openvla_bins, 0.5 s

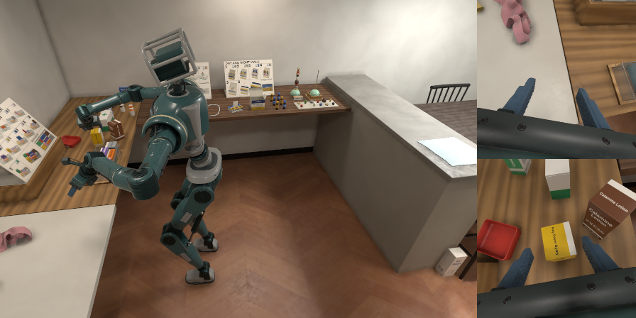R -879 -188 1708, -21 28 94, 95 -17 27, 78. L -671 119 1173, -63 56 53, 18 -57 80, 66. Base. Camera 1776, 1 -81 -58

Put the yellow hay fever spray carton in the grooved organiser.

128 128 131 128 128 128 181 128 128 128 128 128 128 153 128 128 128
